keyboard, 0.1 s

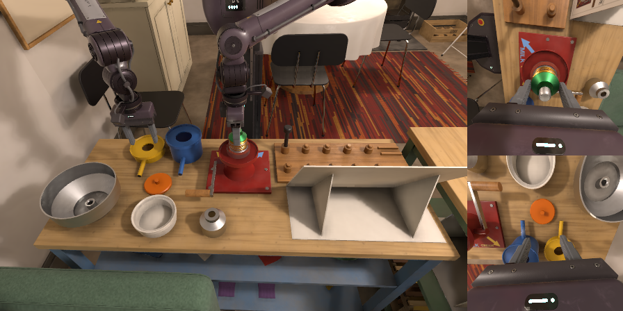R -301 523 608, 0 100 0, -100 0 -6, 60. L -11 527 623, 1 100 0, -4 0 -100, 57. Base. Camera 691, -3 70 71, 100 4 0

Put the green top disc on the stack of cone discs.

L> f1 x3
